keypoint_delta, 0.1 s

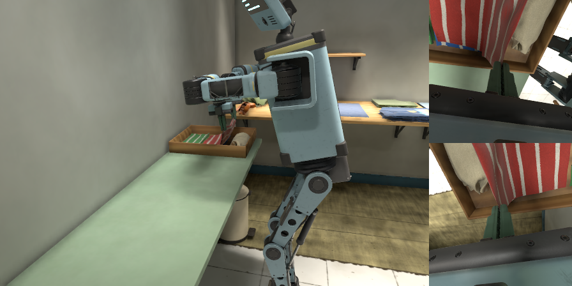R 96 417 1668, 13 99 -4, -95 14 28, 2. L 32 415 1444, 13 99 -4, 95 -14 -29, 2. Base. Camera 548, -1 32 95, 100 3 0

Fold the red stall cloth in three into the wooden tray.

R490510503512497497504500500 L490510504503499499512498496 B500500500
